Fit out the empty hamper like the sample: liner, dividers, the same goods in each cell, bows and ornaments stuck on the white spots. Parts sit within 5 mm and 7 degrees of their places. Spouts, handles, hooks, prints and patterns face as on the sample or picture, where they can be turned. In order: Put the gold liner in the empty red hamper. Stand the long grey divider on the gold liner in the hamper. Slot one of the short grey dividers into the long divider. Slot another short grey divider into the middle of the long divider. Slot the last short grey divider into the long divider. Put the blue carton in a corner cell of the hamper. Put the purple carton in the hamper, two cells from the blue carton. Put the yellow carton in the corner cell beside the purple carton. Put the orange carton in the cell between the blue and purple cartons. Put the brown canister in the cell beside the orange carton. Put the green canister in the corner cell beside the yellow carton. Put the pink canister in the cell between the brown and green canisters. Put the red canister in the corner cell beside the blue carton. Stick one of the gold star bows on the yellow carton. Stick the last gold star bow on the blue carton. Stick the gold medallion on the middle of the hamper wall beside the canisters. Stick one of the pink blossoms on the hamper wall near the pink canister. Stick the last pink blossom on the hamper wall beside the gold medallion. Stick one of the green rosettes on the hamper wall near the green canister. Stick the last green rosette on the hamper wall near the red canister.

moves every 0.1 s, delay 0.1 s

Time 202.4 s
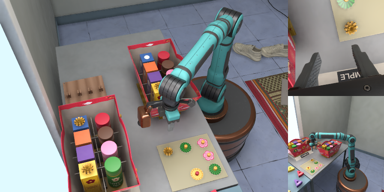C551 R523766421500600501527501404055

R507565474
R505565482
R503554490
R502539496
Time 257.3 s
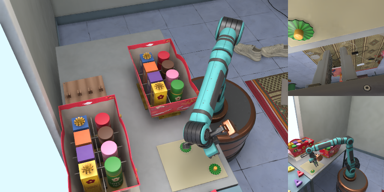C551 R576789412542590512474500597015

R492491569488500543500
R491489569488499543500
R491487569488499543500
R491485569488499543500
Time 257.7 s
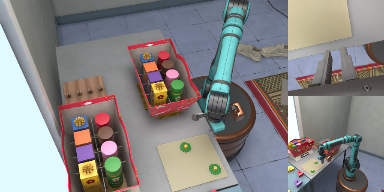C551 R574786434498600499474500596015

R492483569488500543500
R491481569488500543500
R491479569488500542500
R490478569488500542500
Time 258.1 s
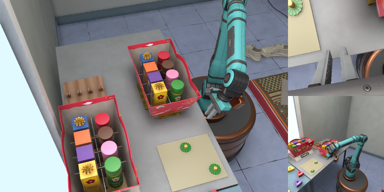C551 R571781455453587487474500596015

R489477568488500540500
R486479563490500534500
R484482556493500525500
R482489539496500515500
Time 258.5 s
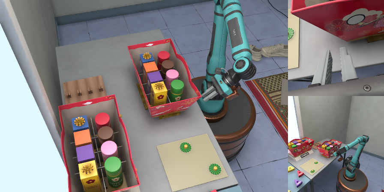C551 R567775476424561479473500596015

R483495522
R487499508
R493500502
hold
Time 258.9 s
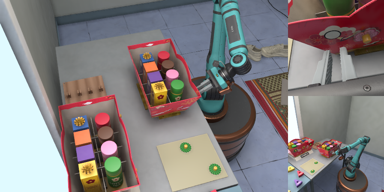C551 R562774481420556478473500596015

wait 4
R501500498
hold
hold
R501500499500500501500
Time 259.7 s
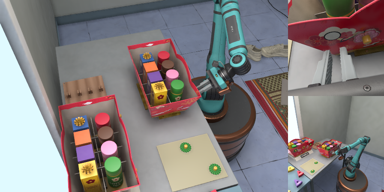C551 R562774481420556478473500596015

hold
hold
hold
R507498495
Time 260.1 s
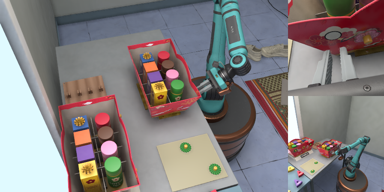C551 R562774481420555478473500596015

R513498488500500498500
R519499471500500492500
R522502455499501485500
R520506440499501474500
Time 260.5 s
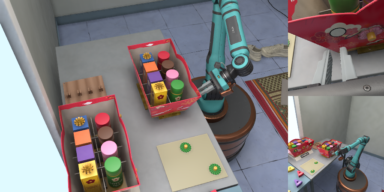C551 R566774476422558478473501596015

R516509432500502464514
R511511428501503457500
R508511427501503454500
R505511427502504453500
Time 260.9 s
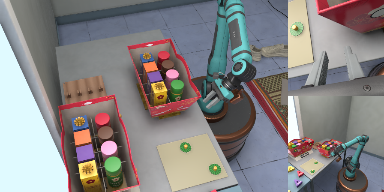C551 R571777456448583480478510597029

R504511428503504453500
R503510429505505454500
R502510429506505454500
R502509430508505454500
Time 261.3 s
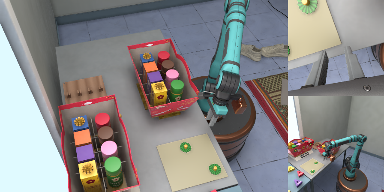C551 R572781433494599485490514598029

R501509431509505454500
R501509432510503454500
R502510433510501456500
R502514436508499462500
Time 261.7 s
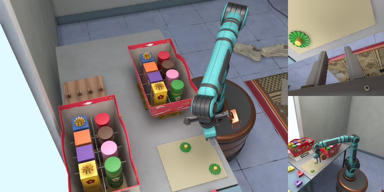C551 R572784411542591494500507600029

R503517442506497470500
R505519457504498481500
R506517474502498490500
R505512488
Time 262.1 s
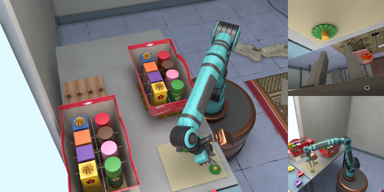C551 R573789393568573500499500600029

R503505497
hold
hold
hold
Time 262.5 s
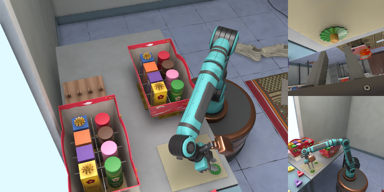C551 R574792391569572501499500600029

hold
hold
R500498502
R500498503
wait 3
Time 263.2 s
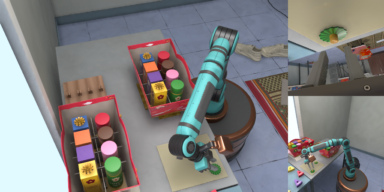C551 R573792391569572501499500600029

hold
R503505502500500500495
R506512502
R508518502
R508519501
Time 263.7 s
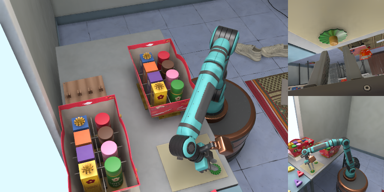C551 R575795391569572501499500600024

R506514501
R504507501
hold
R501499502500500500491
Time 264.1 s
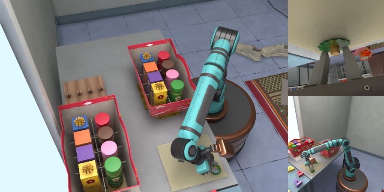C551 R576799391569572501499500600024

hold
hold
hold
R500494501
R500490501500500500497
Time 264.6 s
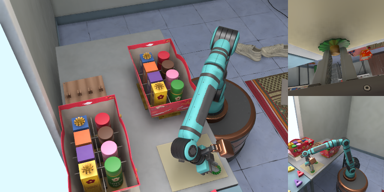C551 R576798391569572501499499600015

R500489501499500500509
hold
hold
hold
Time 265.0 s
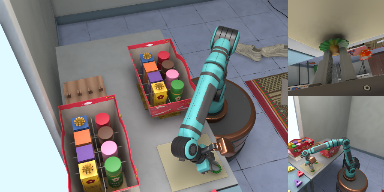C551 R576796391569572501499500600014

hold
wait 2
R501491501
R502483503500501501500
R505474511498502505500
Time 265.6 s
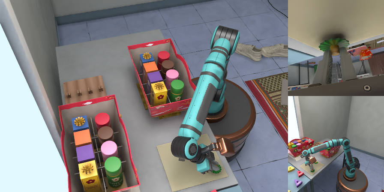C551 R576795391569572501499500600015

R509470521496503511500
R513475536493505521500
R514483548489507530500
R511492558486506536500
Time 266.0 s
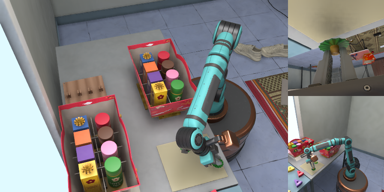C551 R579788398559581495502504600015

R506496563484505540500
R499497566484503542500
R495495568484502544500
R490492569485501546500
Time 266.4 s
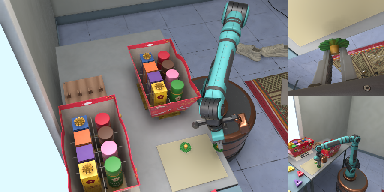C551 R581787417520596479502521598015

R487489570487501546500
R484486571489501547500
R482484571490502547500
R481481571491502547500
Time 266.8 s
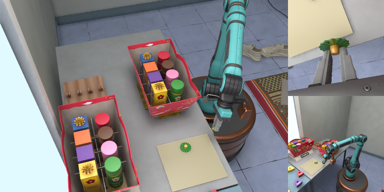C551 R577784439472590466489532594015

R480479571492503546500
R479478571494502541500
R480479570497501534500
R480482567500500523500
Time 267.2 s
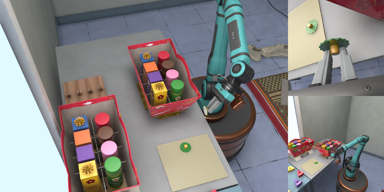C551 R571778461434564460475532592015

R481485561502500513500
R482490545502500506500
R483495528502500502500
R488498513
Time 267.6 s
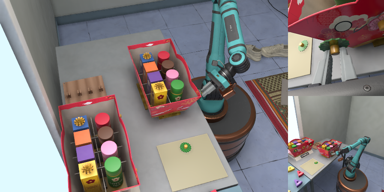C551 R565774479425553460470526592015

hold
hold
hold
hold
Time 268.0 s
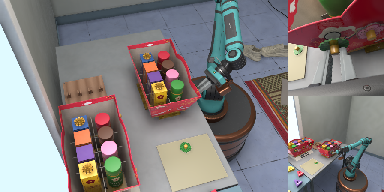C551 R562774481425553461470525592015

hold
hold
R501500498
R501501497
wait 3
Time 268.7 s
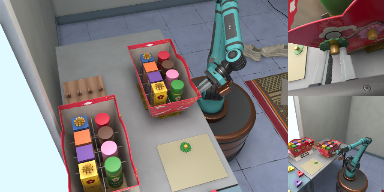C551 R562774480425553461470525592015

hold
R498498499
R495497498
R492497497
R490497497
R490497497
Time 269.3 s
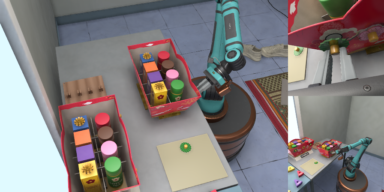C551 R561774480425553461470525592015

R490497497
hold
hold
hold
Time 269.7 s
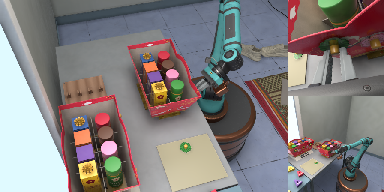C551 R558773479425553461470525592015

hold
R499499499500500500511
hold
hold
hold
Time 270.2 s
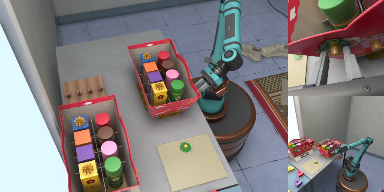C551 R557773479425554461470525592026

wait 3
R508498503
R517496505
R529494502501500500500
R536492493503499498500
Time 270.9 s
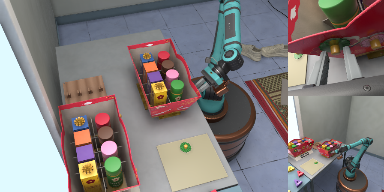C551 R560772480425553461470525592026

R536494472509498491500
R531497452516496483500
R522502437522494475500
R514505431525493469504
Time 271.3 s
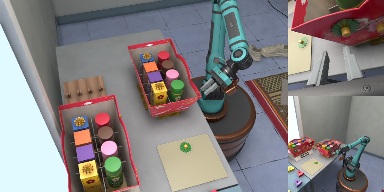C551 R570771472432564465470519593026

R505508431525492466500
R497509433525492465500
R489512436524491465500
R483514440523490465500
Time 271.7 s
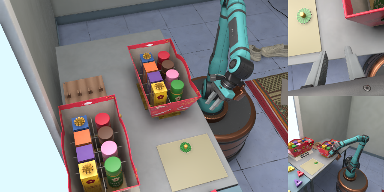C551 R572773451463591482467504594030

R477517445521490465500
R471518450520490464500
R466520455519491463500
R461521461518492463500
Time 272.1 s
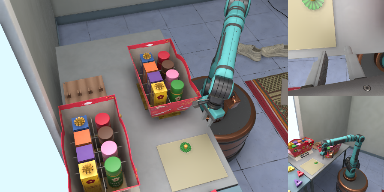C551 R565778433501600504457497590030

R458522465517493464500
R456523470515496469500
R458524475512498476500
R468523484508499485500
